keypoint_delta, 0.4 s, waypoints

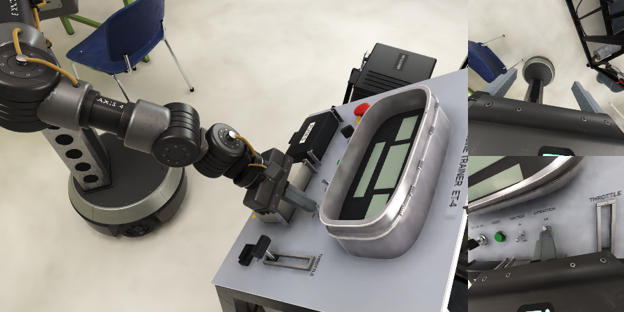R 110 626 334, 79 58 -21, -36 15 -92, 0. L -106 394 1115, 0 100 0, 27 0 -96, 110. Camera 1660, -4 81 59, 100 5 0

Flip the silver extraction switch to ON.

R500503503500498499500498499 L500500500
